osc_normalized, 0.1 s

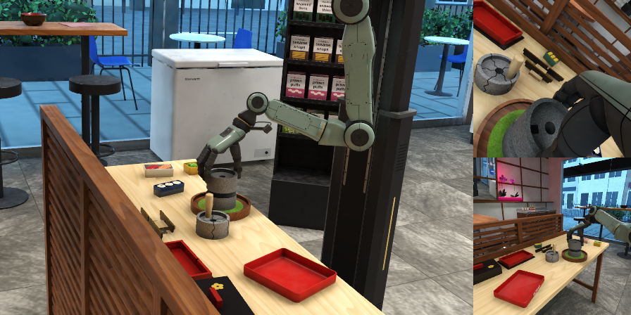R 373 -208 120, 0 0 -100, 97 -24 0, 93, tips 19 -2 150, 28 111 150, 5 110 150, -16 106 145. Camera 1600 1214 805, -64 -70 -31, -75 65 7

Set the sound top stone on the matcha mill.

[0.003, -0.003, -0.028, 0.000, 0.000, 0.000, -0.35, 0.000, 0.000, 0.000, 0.000, 0.000, 0.000, 0.000, 0.000, 0.000, 0.000, 0.000, 0.000]
